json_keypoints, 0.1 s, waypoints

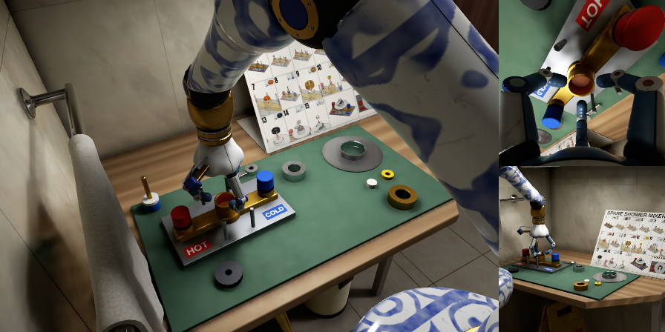R 557 127 71, 0 0 -100, 99 14 0, 47, tips 0 -32 133, 27 16 133, -27 16 133. Camera 76 300 566, 69 -34 -64, -48 -87 -6
{"arm": {"points": [556.5, 126.8, 190.6, 523.4, 122.8, 70.6, 590.1, 131.9, 70.7], "thumb": [0.0, -32.1, 132.6], "index": [27.2, 15.9, 132.7], "middle": [-27.2, 15.7, 132.6]}}

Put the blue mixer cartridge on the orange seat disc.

{"arm": {"points": [574.2, 139.8, 210.6, 544.0, 135.8, 90.4, 606.3, 144.2, 90.9], "thumb": [0.0, -30.7, 132.8], "index": [25.4, 14.8, 132.1], "middle": [-25.6, 14.5, 131.9]}}
